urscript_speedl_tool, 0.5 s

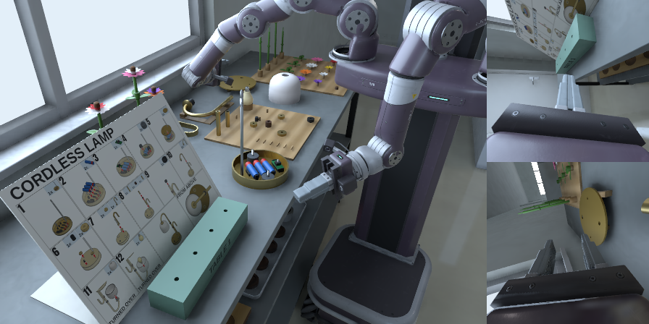R -73 510 1420, 40 23 89, -9 97 -21, 49. L 126 526 670, -88 28 -38, 26 96 10, 0. Base. Camera 1421, 0 55 84, 100 0 0

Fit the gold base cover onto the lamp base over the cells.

speedl(in_tool([0.001, 0.028, 0.009, 0.00, 0.01, 0.00]), a=5) # right
rq_move(123) # right
speedl(in_tool([-0.001, 0.000, 0.000, 0.00, 0.00, 0.00]), a=5) # left
rq_move(255) # left
set_base([0.000, 0.000, 0.000])
